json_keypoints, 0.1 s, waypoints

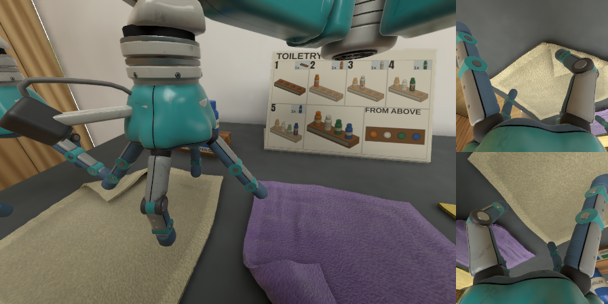R 321 -54 69, -1 1 -100, 88 -48 -2, 92, tips 0 -54 124, 94 0 110, 0 51 124, -92 0 112. L 437 120 63, -1 1 -100, 89 -46 -1, 89, tips 0 54 124, 96 0 109, 0 -49 124, -96 0 109. Base. Head -25 28. Camera 161 -38 206, 80 -37 -46, -42 -91 0
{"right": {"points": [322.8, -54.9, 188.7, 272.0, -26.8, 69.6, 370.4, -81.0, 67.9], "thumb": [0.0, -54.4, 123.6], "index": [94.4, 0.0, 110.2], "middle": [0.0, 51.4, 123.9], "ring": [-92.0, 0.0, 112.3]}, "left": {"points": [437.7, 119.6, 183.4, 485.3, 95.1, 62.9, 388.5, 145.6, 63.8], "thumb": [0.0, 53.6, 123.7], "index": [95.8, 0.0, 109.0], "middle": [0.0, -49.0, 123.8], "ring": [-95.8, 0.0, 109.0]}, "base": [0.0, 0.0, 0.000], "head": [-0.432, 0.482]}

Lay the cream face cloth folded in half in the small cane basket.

{"right": {"points": [322.2, -55.0, 187.3, 271.6, -26.7, 67.9, 370.4, -81.7, 66.6], "thumb": [0.0, -52.7, 123.1], "index": [96.3, 0.0, 108.4], "middle": [0.0, 47.8, 122.9], "ring": [-95.5, 0.0, 108.8]}, "left": {"points": [438.2, 119.1, 181.8, 487.1, 93.4, 61.1, 387.2, 146.5, 62.4], "thumb": [0.0, 52.2, 123.5], "index": [95.5, 0.0, 109.5], "middle": [0.0, -48.3, 123.4], "ring": [-95.5, 0.0, 109.5]}, "base": [1.2, 0.0, 0.000]}
